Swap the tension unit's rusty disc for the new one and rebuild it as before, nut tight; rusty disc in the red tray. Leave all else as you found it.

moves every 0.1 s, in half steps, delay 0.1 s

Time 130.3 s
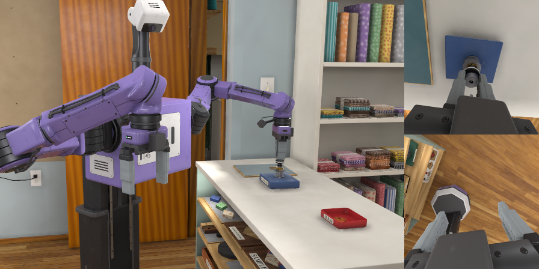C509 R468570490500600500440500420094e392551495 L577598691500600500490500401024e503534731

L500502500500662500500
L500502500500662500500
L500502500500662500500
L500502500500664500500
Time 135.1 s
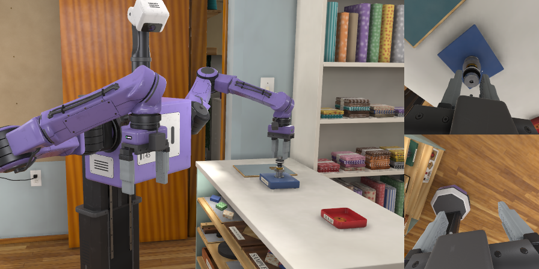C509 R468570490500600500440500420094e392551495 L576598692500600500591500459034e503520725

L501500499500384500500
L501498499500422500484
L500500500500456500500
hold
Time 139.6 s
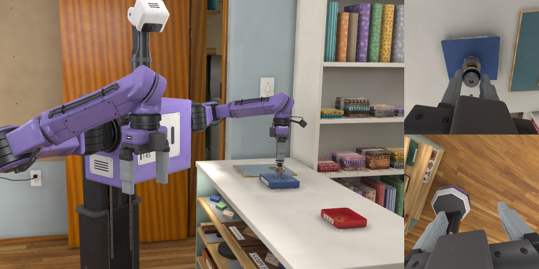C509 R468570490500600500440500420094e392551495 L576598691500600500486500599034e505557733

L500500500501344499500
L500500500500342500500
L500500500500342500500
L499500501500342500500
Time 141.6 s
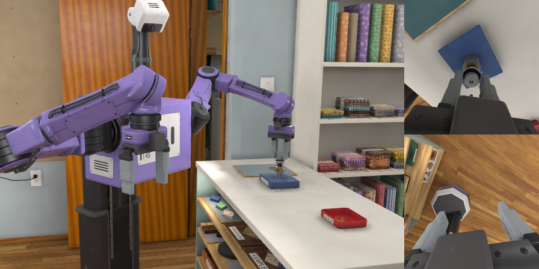C509 R468570490500600500440500420094e392551495 L576598691499600500598501479034e503519724

L500500500499402499484
L500500500499440499500
hold
hold
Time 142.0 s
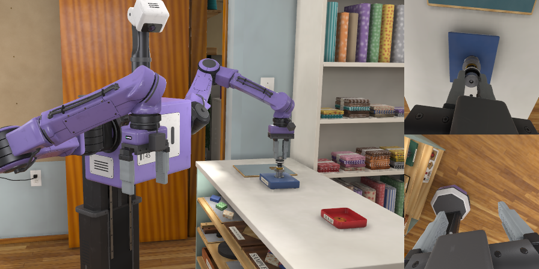C509 R468570490500600500440500420094e392551495 L576598691500600500599500512025e503514721

L500500500500506500500e500508506
L500500500500548500492e497526517
L500500500500596500500
L500500500500636500500
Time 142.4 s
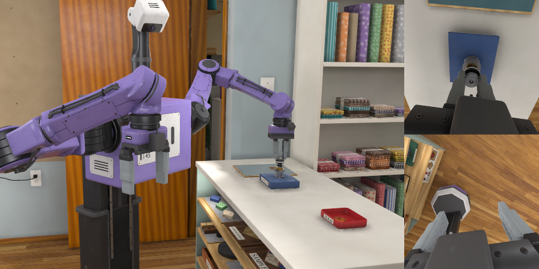C509 R468570490500600500440500420094e392551495 L576598691500600500600500494025e503517722

L500500500500654500500
L500500500500660500500
L500500500500662500500
L500500500500662500500
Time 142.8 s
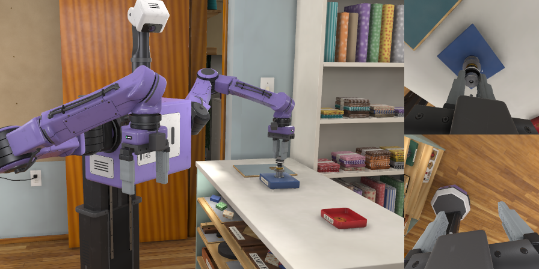C509 R468570490500600500440500420094e392551495 L576598691500600500553500415025e503526728

L500500500500664500500
L500500500500664500500
L500500500500664500500
L500500500500662500500
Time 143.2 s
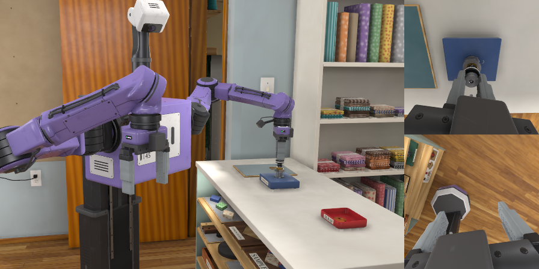C509 R468570490500600500440500420094e392551495 L576598691500600500468500405025e503535731

L500500500500662500500
L500500500500662500500
L500500500500664500500
L500500500500664500500
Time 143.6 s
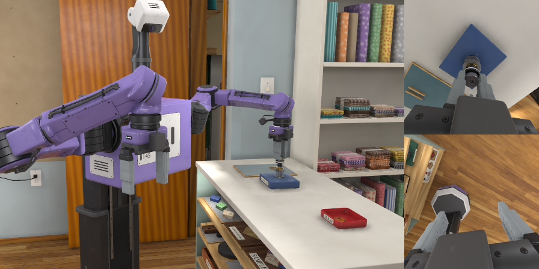C509 R468570490500600500440500420094e392551495 L576599691500600500407500464025e503543732

L500500500500664500500
L500500500500662500500
L500500500500662500500
L500500500500662500500
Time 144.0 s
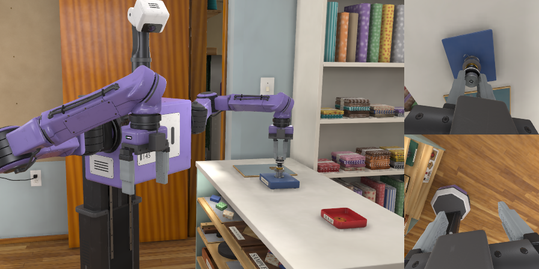C509 R468570490500600500440500420094e392551495 L576599691500600500408500539025e504550733

L500500500500664500500
L500500500500664500500
L500500500500664500500
L500500500500662500500
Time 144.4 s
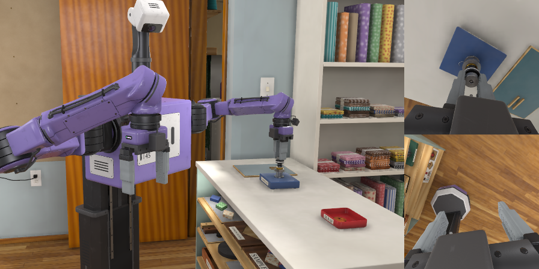C509 R468570490500600500440500420094e392551495 L576599691500600500472500596025e504556733

L500500500500654500500
L500500500500614500500
hold
L500500500500528500500
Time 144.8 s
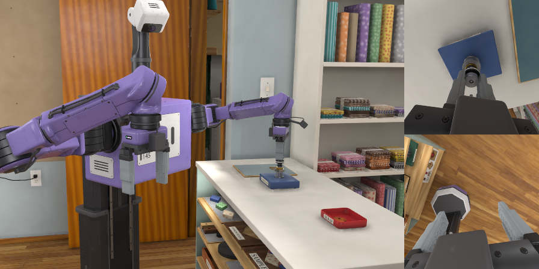C509 R468570490500600500440500420094e392551495 L576599691500600500539500592025e505561733

hold
hold
hold
hold
L500500500500500500510
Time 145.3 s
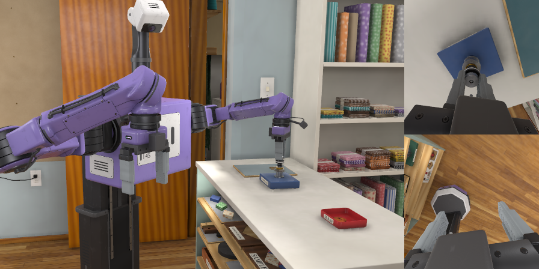C509 R468570490500600500440500420094e392551495 L576599691500600500543500590025e505561733

hold
hold
hold
L500498500500474500500
L500498500500428500500
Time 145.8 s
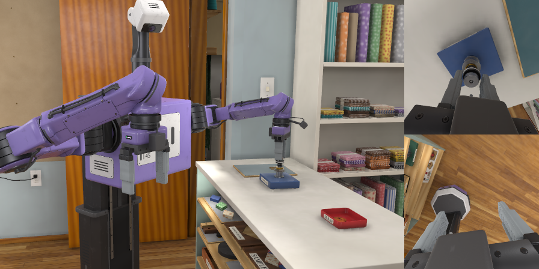C509 R468570490500600500440500420094e392551495 L576599691500600500538500593035e505561733

L500500500500386500500
L500500500500358500500
L500500500500348500500
L500500500500344500500
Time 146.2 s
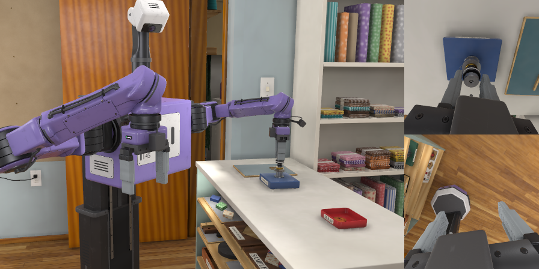C509 R468570490500600500440500420094e392551495 L576599691500600500476500597035e505556733

L500500500500344500500
L500500500500342500500
L500498500500342500500
L500498500500342500500
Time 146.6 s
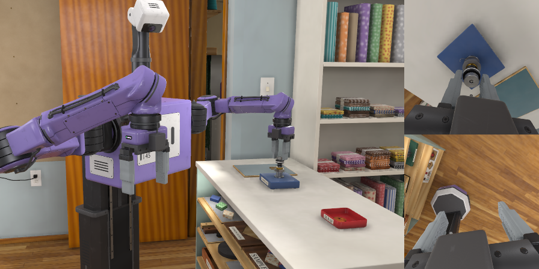C509 R468570490500600500440500420094e392551495 L576599691500600500411500546035e504550733

L500500500500342500500
L500500500500342500500
L500500500500344500500
L500500500500344500500
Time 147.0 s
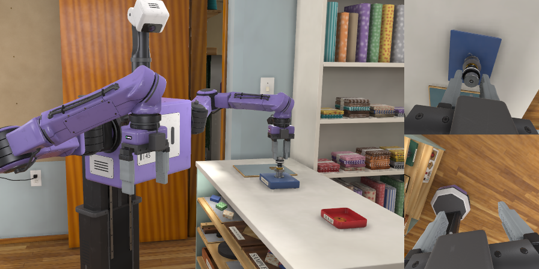C509 R468570490500600500440500420094e392551495 L576599691500600500407500463035e503543732

L500500500500344500500
L500500500500342500500
L500500500500342500500
L500500500499342499500
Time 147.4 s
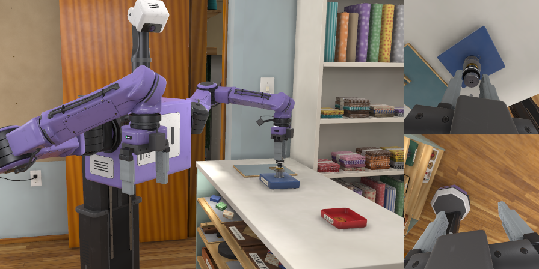C509 R468570490500600500440500420094e392551495 L576599691500600500466500406035e503536731

L500500500499342499500e496456487
L499498499499342499500
L499498499500344500500
L500500500500344500500
